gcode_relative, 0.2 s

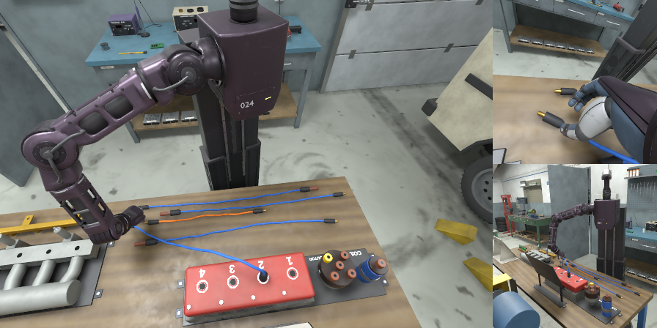R 61 -471 57, -23 -29 -93, -64 76 -8, 29, tips 12 19 104, 20 60 105, 5 60 105, -8 34 56, -18 33 50. Base. Camera 561 -250 803, -57 28 -77, 44 90 -1

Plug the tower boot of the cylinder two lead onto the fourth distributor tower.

G91 G1 X-4.2 Y-4.3 Z-16.6 A0.0 B0.0 C0.0 S28.6
